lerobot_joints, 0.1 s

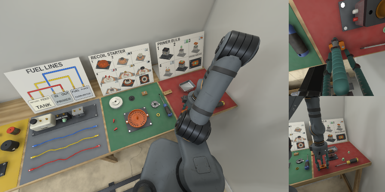R joints -25 36 35 144 1 1 -80, 429 27 15, 0 0 -100, 93 -37 0, 59. Torso joints 829. Camera 6 192 769, 51 18 -84, 33 -94 0
{"j1.pos": -25.4, "j2.pos": 35.5, "j3.pos": 34.8, "j4.pos": 144.2, "j5.pos": 1.0, "j6.pos": 1.4, "j7.pos": -80.4, "grip.pos": 46, "t1.pos": 829.0}

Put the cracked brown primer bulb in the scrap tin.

{"j1.pos": -25.4, "j2.pos": 35.5, "j3.pos": 34.8, "j4.pos": 144.2, "j5.pos": 1.0, "j6.pos": 1.4, "j7.pos": -80.4, "grip.pos": 49, "t1.pos": 829.0}
